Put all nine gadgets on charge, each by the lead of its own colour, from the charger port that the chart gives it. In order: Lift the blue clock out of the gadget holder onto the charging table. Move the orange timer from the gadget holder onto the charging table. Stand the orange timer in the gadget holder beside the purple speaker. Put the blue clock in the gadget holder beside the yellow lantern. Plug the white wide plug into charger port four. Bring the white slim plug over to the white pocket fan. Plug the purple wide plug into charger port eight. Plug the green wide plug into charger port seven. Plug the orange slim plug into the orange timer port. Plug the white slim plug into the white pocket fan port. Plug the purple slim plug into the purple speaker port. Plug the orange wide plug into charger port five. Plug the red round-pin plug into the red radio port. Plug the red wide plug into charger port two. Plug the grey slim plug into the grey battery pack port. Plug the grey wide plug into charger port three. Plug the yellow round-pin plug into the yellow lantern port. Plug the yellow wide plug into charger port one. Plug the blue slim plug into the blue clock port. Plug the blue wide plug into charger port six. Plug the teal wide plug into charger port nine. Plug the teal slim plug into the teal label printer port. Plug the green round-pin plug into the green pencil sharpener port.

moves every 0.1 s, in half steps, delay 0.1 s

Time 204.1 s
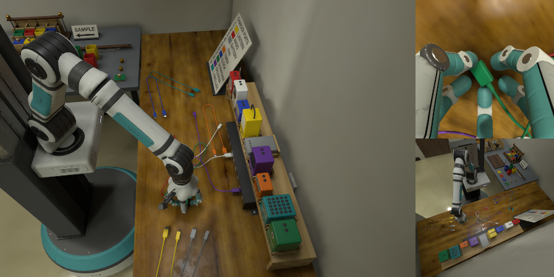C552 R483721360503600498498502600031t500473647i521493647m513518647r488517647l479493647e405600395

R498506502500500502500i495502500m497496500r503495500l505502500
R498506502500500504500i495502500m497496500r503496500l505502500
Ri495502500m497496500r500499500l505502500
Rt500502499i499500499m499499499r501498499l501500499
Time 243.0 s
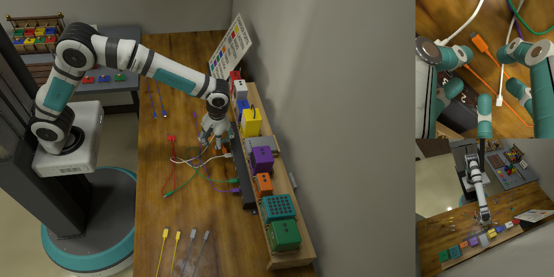C552 R509706417499600507482493598051t500466647i532490647m519527647r480527646l468490647e416604412

R494536494494498504500t500505500m497495500l505502500
R494546496494498504500t500505500i495502500m497495500r503497500l505502500
R496540498t500505500i495502500m497496500r503496500l505502500
R496528498t500504500l505501500
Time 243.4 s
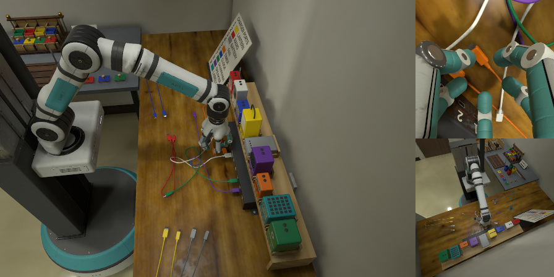C552 R508716416496600503481496598039t500473647i526492647m516521647r483523646l474492647e419607413

R498518500i497501500r502496500l503501500
R498512500t500503499i494502498m496495498r503496499l505502498
R498508500t500501500i499500500m500500499r501499500l501500500
R498506498r501499500
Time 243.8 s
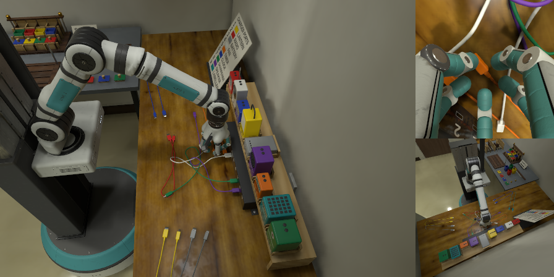C552 R508718416496600503481496598032t500476646i522493646m513518646r486520646l478493646e421607413

R498506498m501502501
R498506498
hold
Rt500499501
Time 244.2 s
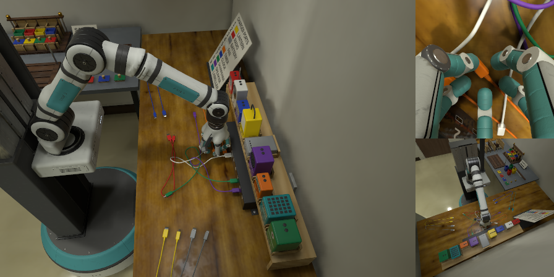C552 R508719416497600503481496598033t500476646i523492647m514520647r486520646l477492647e421608413

hold
Rt500498501
hold
hold
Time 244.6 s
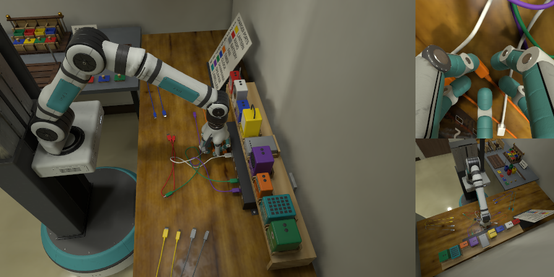C552 R508719416497600503481497598033t500476646i523492647m514520647r486520646l477492647e421608413

R500504498t500497501
hold
hold
R498502498t500496502
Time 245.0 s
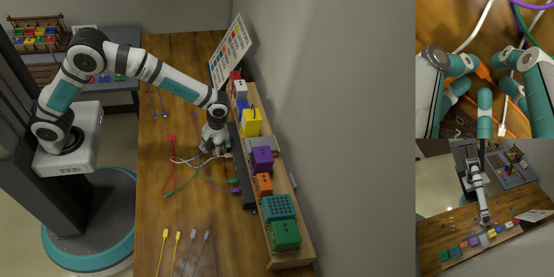C552 R509719416497600503481497598032t500477646i523492647m514520647r486520646l477492647e421608413

hold
hold
Rt500496502
hold
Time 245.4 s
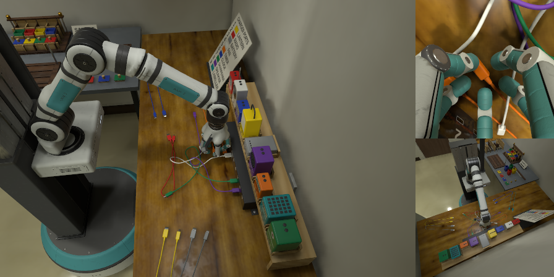C552 R509719416497600503481497598033t500476646i523492647m514520647r486520646l477492647e421608413

R498504498t500496502
R498504496
Rt500496502
hold
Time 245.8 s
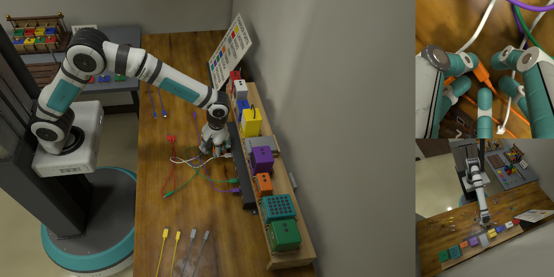C552 R509720415497600503481497598033t500475647i523492647m514520647r486520646l477492647e421608413

hold
hold
hold
hold
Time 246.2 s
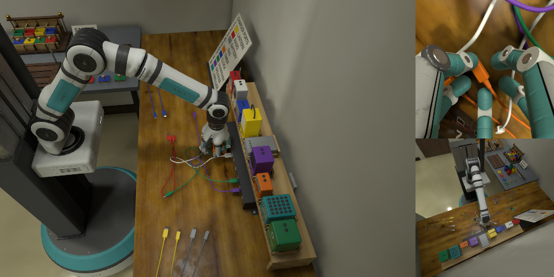C552 R509720415497600503481497598034t500475647i523492647m514520647r486520646l477492647e421608413

R498506500494500500500t500497501
R498508502490500498500
R498508502
R498506500498500500500
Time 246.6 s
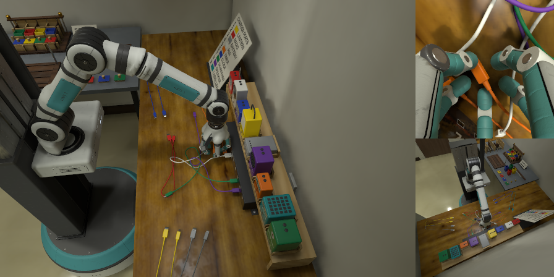C552 R509720415498600498481502598034t500474647i523492647m514520647r486520646l477492647e421608414

hold
Rt500498501
hold
hold
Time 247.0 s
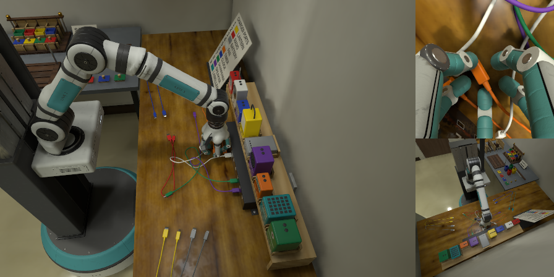C552 R509720415498600497481502598034t500474647i523492647m514520647r486520646l477492647e421608414

hold
Rt500499501
hold
hold
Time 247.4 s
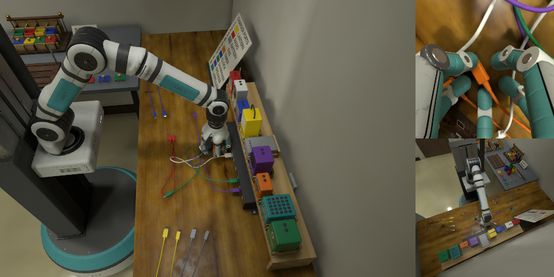C552 R509720415498600497481502598034t500475647i523492647m514520647r486520646l477492647e421608414

R498504498
hold
hold
hold
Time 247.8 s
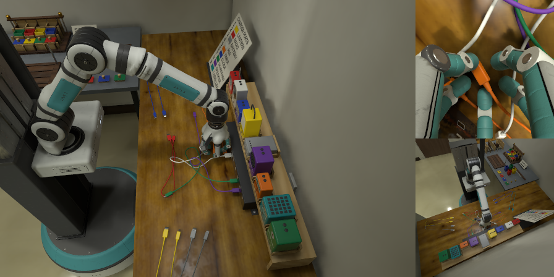C552 R509720415498600497481502598033t500476647i523492647m514520647r486520646l477492647e421608414

hold
hold
hold
Rt500499501i498501500m499498500l502501500
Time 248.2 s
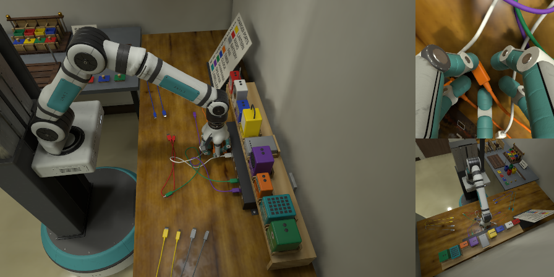C552 R509720415498600497481502598033t500476647i523492647m514520647r486520646l477492647e421608414

Ri495502500m497495500r502497500l505502500
hold
Rt500499500i494502499m497495499r502497500l505502499
Ri494502499m496495499r503496500l505502499
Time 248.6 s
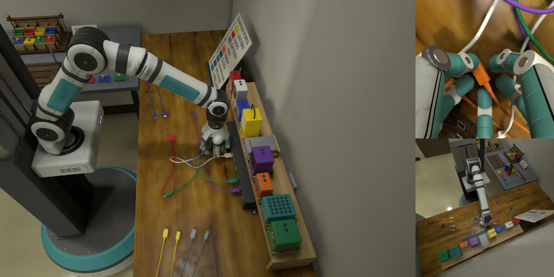C552 R509720415498600497481502598026t500476646i517494647m511515647r488517646l482494646e421608414

Rm497496500l505502500
R498504500i496501500m497496500r503496500
Ri496501500m497496500r503496500l504501500
Ri496501500m497496500r503496500l505501500
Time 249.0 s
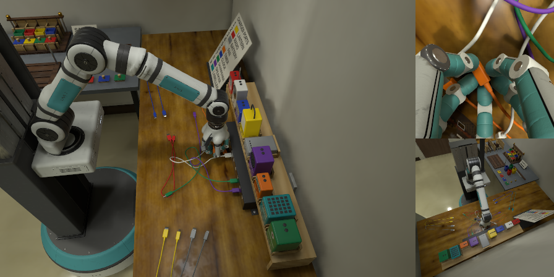C552 R509720415498600497481502598020t500476646i513496647m508512647r491513647l486496647e421608414

Ri496501500m500500499r503496500l500500499
Rt500500501i498501499m498497498r501498499l503501498
Rl503501498
hold
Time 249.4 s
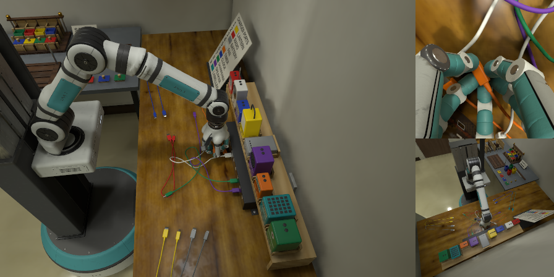C552 R509720415498600497481502598019t500476646i512496647m508511647r492512647l486496647e421608414

hold
hold
hold
hold
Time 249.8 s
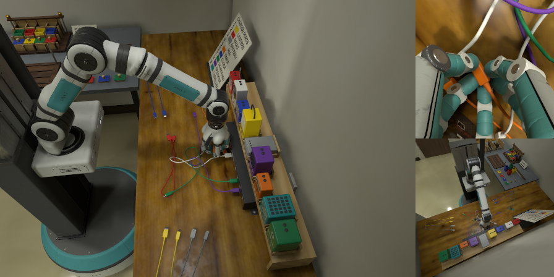C552 R509720415498600497481502598019t500476646i512496647m508511647r492512647l486496647e421608414

R498504500500500498500
hold
R496504500502498498500
R496504500502498498500
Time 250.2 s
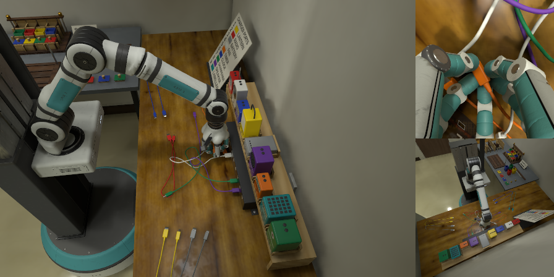C552 R509720415500600497481503598019t500476646i512496647m508511647r492512647l486496647e421607414

R498504500500500498500
hold
hold
R498498500
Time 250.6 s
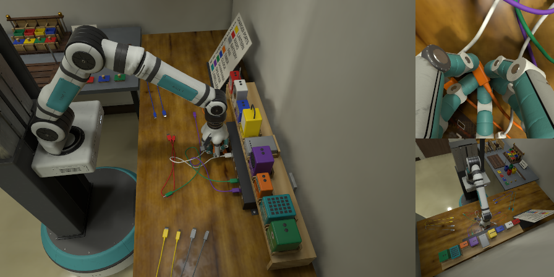C552 R509720415500600497481503598019t500476646i512496647m508511647r492512647l486496647e420607414

R498490500t500503499i494502497m495494497r504495497l507502497
R498482500t500506497i491503495m493491494r506492495l511503494
R498476500t500507497i490503495m493490494r506491495l512504494
R498478500i489504494m493490493r506492494l513504493
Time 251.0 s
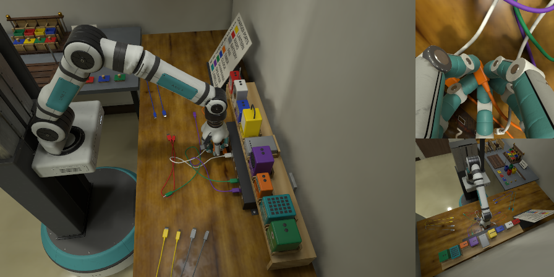C552 R509717415500600497481503598012t500480645i511496646m506509646r493509646l487495647e419606414

R498482500m493491494
R498488498t500503499
hold
hold
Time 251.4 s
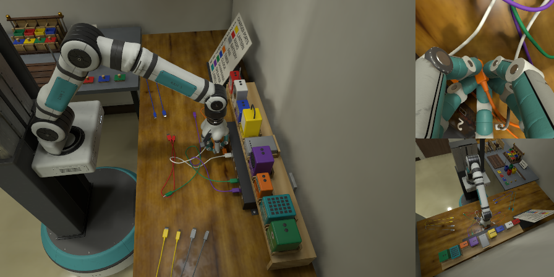C552 R508715415500600497481503598010t500481645i511496646m506508646r493508645l487495647e418605414

hold
Rl513505493
hold
Rr506493496
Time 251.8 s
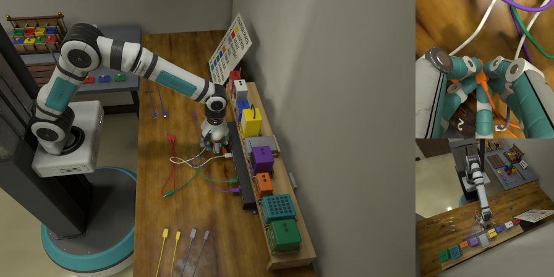C552 R508715415500600497481503598010t500481645i511496646m506508646r493508645l487495647e418605414

R494490496498498496500t500504498i488505493m493491494r506492495l514505492
R484476490490492490500i487505493m493490493
R474462481480486484500m492490493r507492494
R467452477473480477500
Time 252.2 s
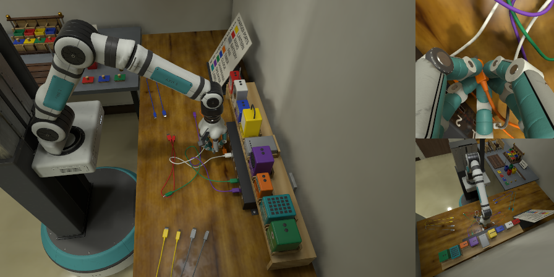C552 R506711413507599490476512596009t500482644i511496647m506507646r493508645l487495647e411601414

R465450473471474473500i487505492
R467454471471470473500
R469460465471470473500
R471464463473470473500
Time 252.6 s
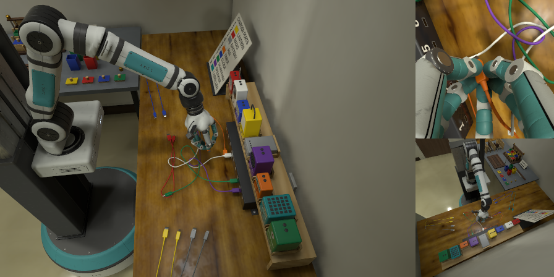C552 R499700405534589471460542582009t500482644i511495647m506507646r493508645l487495647e392593414

R473470455473468473500
R477480443475466475500
R484490438477464479500
R496500434480462484500
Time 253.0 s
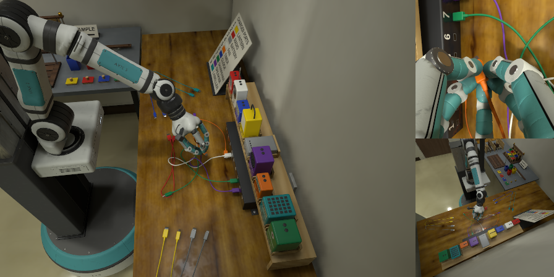C552 R496696393557576469450562560009t500482644i511496647m506507646r493508645l487495647e377590412

R510506430482460488500
R522502425486456492500
R532494423488454492500
R542486425486454490500
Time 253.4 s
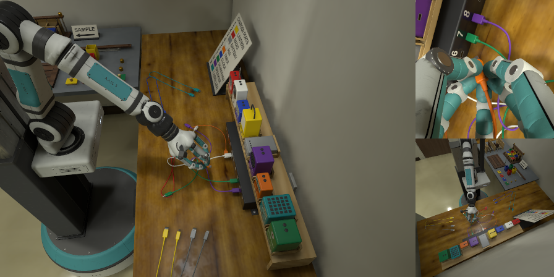C552 R501696379569570481440570538009t500482644i511496647m506507646r493508645l487495647e379590409

R548482431484454488500
R556478433484454488500
R562480434484456492500
R570488434486456498500
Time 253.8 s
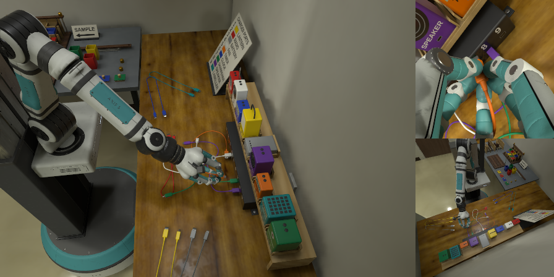C552 R513693365578563499437577507009t500482644i511496647m506507646r493508645l487495647e390593401

R565496442490464500500
R553506457494478500500
R535506477496490500500
R514502490
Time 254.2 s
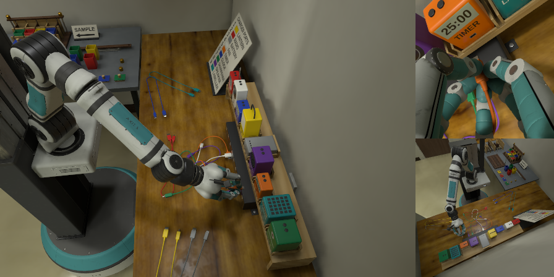C552 R525694356576564510437577491009t500482644i511496647m506507646r493508645l487495647e402599392

hold
hold
hold
hold
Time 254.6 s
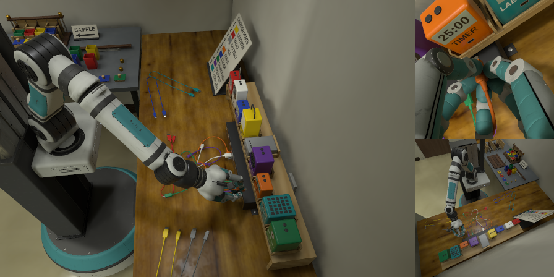C552 R525694355576564510437577491009t500482644i511496647m506507646r493508645l487495647e403599392

hold
R498496504
hold
hold
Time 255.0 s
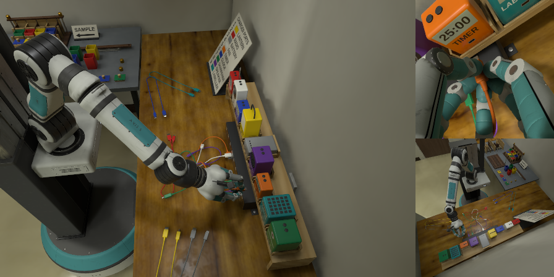C552 R525694356576564510437577491009t500482644i511496647m506507646r493508645l487495647e402599392

hold
hold
hold
hold
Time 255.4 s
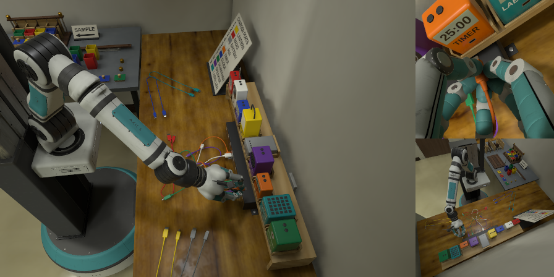C552 R525694356576564510437577491009t500482644i511496647m506507646r493508645l487495647e402599392

hold
hold
hold
R510504500502500494500
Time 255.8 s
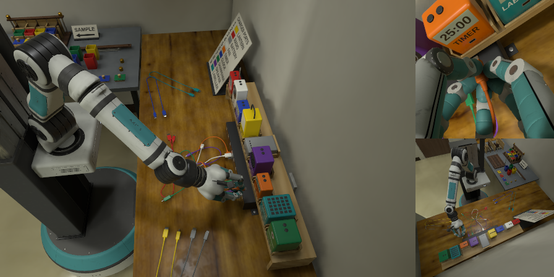C552 R525694356576564510437577491009t500482644i511496647m506507646r493508645l487495647e402599392

R522512501504498488500
R528516501504498486500
R524514499502498488500
R514508500502498492500
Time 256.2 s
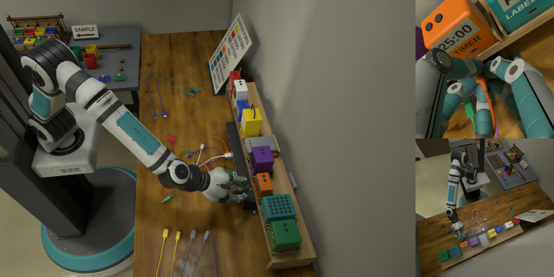C552 R531697356581557512444582492009t500482644i511496647m506507646r493508645l487495647e407603389

hold
hold
hold
R498498500
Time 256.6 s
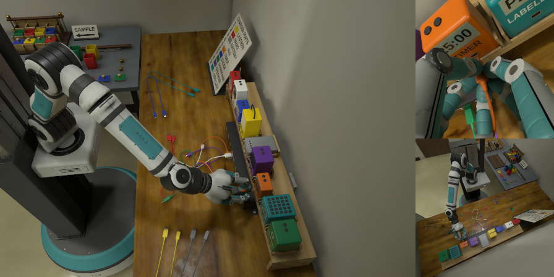C552 R532697356582556513445583492009t500482644i511496647m506507646r493508645l487495647e408603389

hold
hold
R500498500500500498500
R504502504500502490500
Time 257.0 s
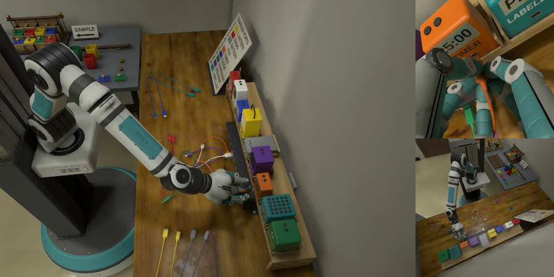C552 R532697356583554513446584492009t500482644i511496647m506507646r493508645l487495647e408603389

R506508506500504484500
R506508504
R504504502500500496500
R502502502
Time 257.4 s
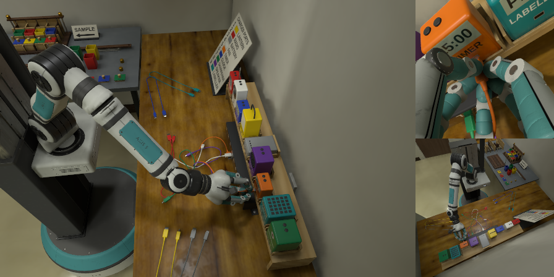C552 R534699357586549512452587493009t500482644i511496647m506507646r493508645l487495647e410604388

R500502504
R502502504
hold
R500500502
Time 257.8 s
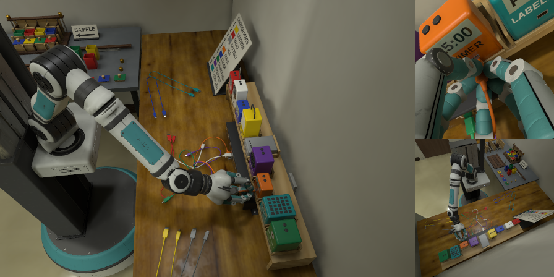C552 R534700357586549512452587493008t500483644i511496647m505507646r493508645l487495647e411605388

R500500502
hold
R502498500
R504496500t500503499
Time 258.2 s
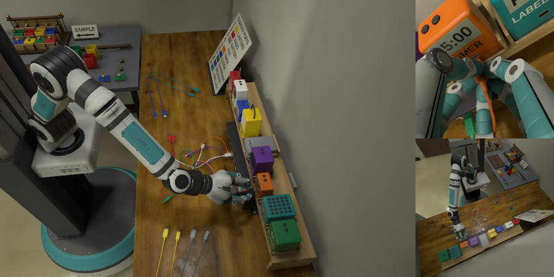C552 R535700357586549512452587493008t500483644i511496647m505507646r493508645l487495647e411605388

R504496500
hold
hold
R502496502l515505491
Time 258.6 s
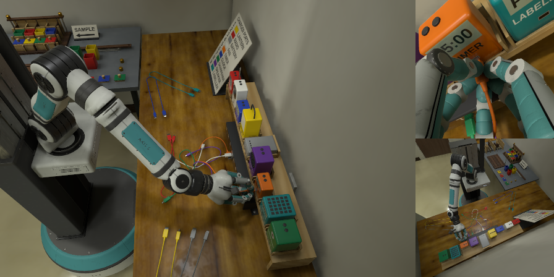C552 R535700357586549512451587493008t500483644i511496646m505507646r493508645l487496647e411605388

R502496504
R502498502
R502498498l515505492
R502496498
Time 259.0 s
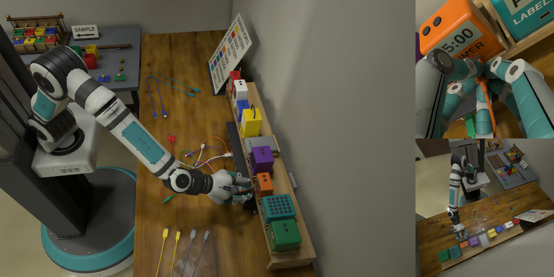C552 R535700357586549512451587493008t500484644i511496646m505507646r493508645l487496647e411605388

R502496502r507492494
R502498502
R504500502
hold
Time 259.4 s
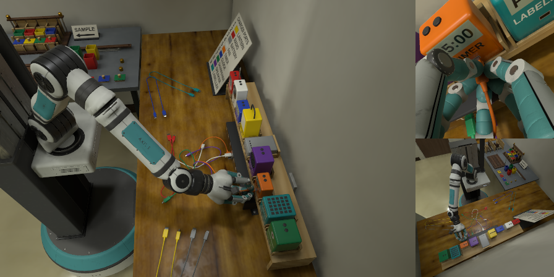C552 R535700358586549512451587493008t500484644i511496646m505507646r493508645l487496647e411605388

Rm493490493
R502496500
hold
hold
